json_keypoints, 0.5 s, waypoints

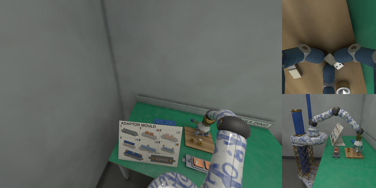R 627 -51 20, 0 1 -100, 79 -61 0, 17, tips 0 -16 133, 15 8 133, -14 8 133. Base. Camera 15 192 812, 68 37 -63, 48 -88 0
{"arm": {"points": [627.2, -51.7, 140.2, 612.7, -39.7, 20.3, 641.6, -62.1, 20.1], "thumb": [0.0, -16.1, 132.6], "index": [15.0, 8.4, 132.6], "middle": [-13.6, 7.7, 133.1]}, "base": [0.0, 0.0, 0.000]}

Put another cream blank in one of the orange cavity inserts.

{"arm": {"points": [627.3, -51.7, 140.2, 619.0, -44.5, 20.2, 635.5, -57.3, 20.1], "thumb": [0.0, -15.4, 131.6], "index": [12.6, 7.4, 131.1], "middle": [-10.8, 6.8, 131.1]}, "base": [0.0, -0.1, 0.000]}
